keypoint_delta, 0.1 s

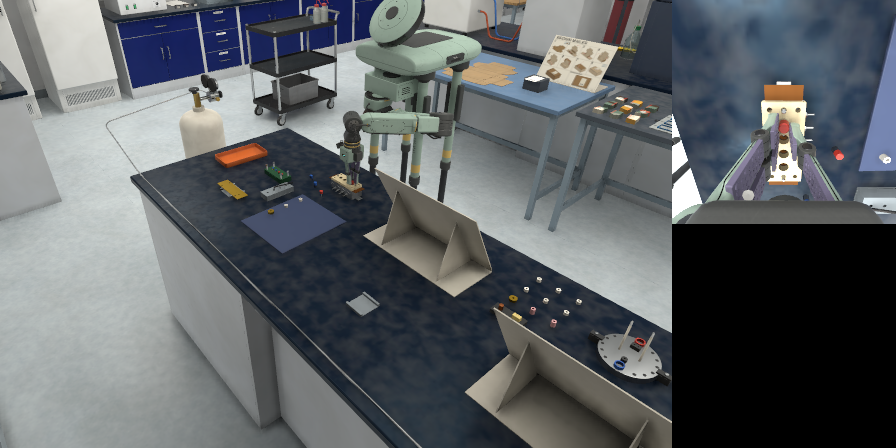R 60 955 1729, 0 100 0, -77 0 -64, 12. Base. Camera 1027, 0 56 83, 100 0 0

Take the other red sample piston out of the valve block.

R500494500490500492510500508 B500500500
